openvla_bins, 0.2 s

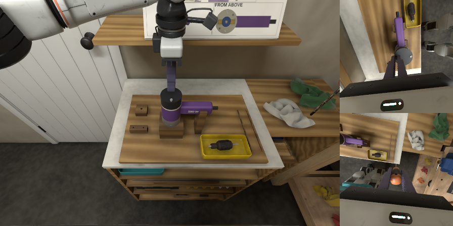R 374 -97 295, 0 61 79, 100 0 0, 32. L 4 -86 490, 0 61 79, -1 79 -61, 8. Base. Head 0 52. Camera 564, 0 -62 -79

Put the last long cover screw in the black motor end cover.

128 128 128 128 128 128 0 128 128 128 128 128 128 40 128 128 128 128 128
